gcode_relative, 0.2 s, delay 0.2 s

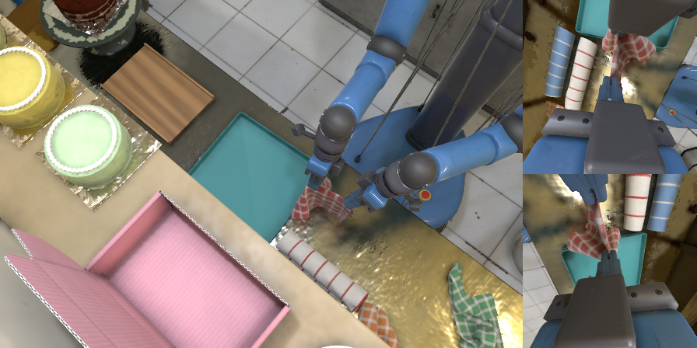R 557 -105 996, 35 8 -93, 91 20 36, 2. L 535 -7 999, 41 -34 -85, -91 -19 -36, 3. Base. Camera 863 78 2078, -20 -26 -94, -69 73 -5

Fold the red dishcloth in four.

T1 G91 G1 X-0.9 Y-7.6 Z0.0 A0.2 B-0.7 C-1.6 S5.2
T2 G91 G1 X2.6 Y-7.2 Z0.4 A0.0 B-0.8 C-1.6 S5.7
